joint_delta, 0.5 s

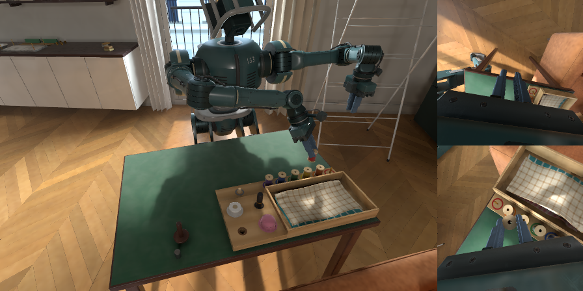R joints 99 -6 -100 86 -106 59 54, 451 193 115, 37 37 -86, 71 -71 0, 25. L joints 110 93 -91 119 98 -106 -62, 320 424 184, 1 1 -100, 100 1 1, 16. Torso joints 287. Base. Camera 1037 -274 666, -78 16 -61, 23 97 -3

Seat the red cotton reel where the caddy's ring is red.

R471416507379522484415497 B500500500
